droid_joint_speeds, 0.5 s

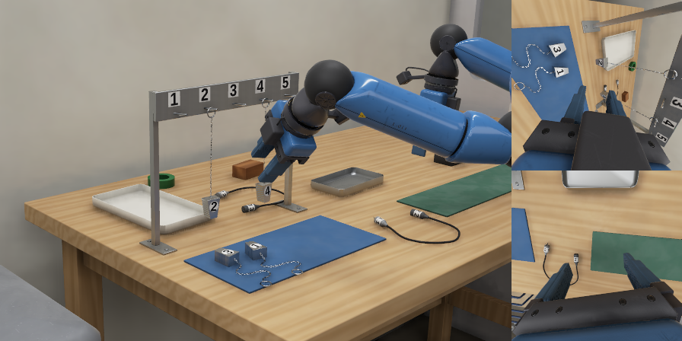R joints -27 10 102 4 -106 -168, 453 -4 131, 6 11 -99, 29 -95 -9, 94. L joints 48 0 111 33 -83 29, 461 463 173, 68 -5 -73, 69 -28 67, 40. Torso joints 806. Camera -472 1335 542, 71 -65 -29, -67 -74 2

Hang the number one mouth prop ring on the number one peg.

[0.00, 0.00, 0.00, 0.00, 0.00, 0.00, 0.00, 0.15, -0.10, -0.09, 0.09, 0.00, 1.00, 0.58, 0.000]
